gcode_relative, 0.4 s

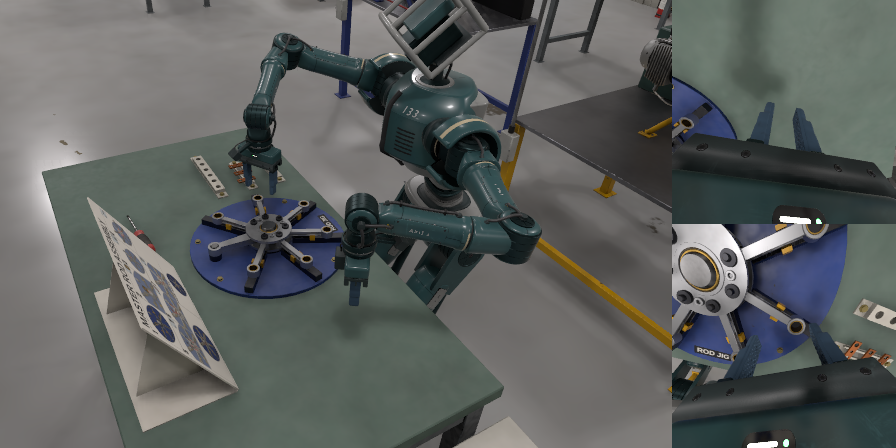R 481 -80 104, 1 0 -100, 68 -74 1, 68. L 406 429 140, 0 0 -100, 42 91 0, 28. Base. Camera 765 1191 955, -30 -74 -60, -94 34 4

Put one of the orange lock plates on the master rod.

T1 G91 G1 X2.0 Y-105.7 Z-1.5 A0.0 B-0.1 C30.0 S68.4
